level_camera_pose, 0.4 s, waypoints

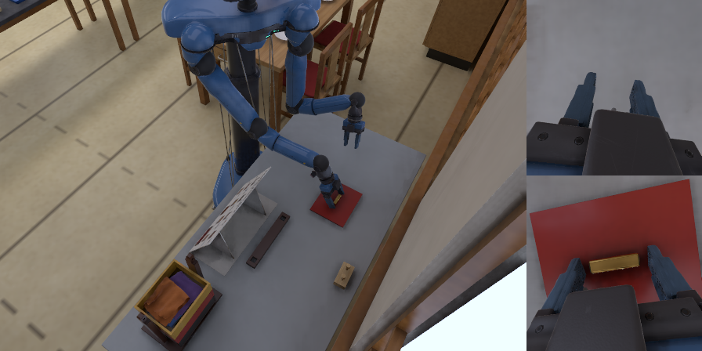R 338 1499 925, 42 87 -27, -55 0 -83, 81. L 431 1433 1200, -1 90 -44, -82 24 52, 45. Base. Camera 1531, 0 82 58, 100 0 0
R584875481542587473445500417081 L608858550499590456418524552045 B500500500

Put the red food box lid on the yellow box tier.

R585875481542587473445500417081
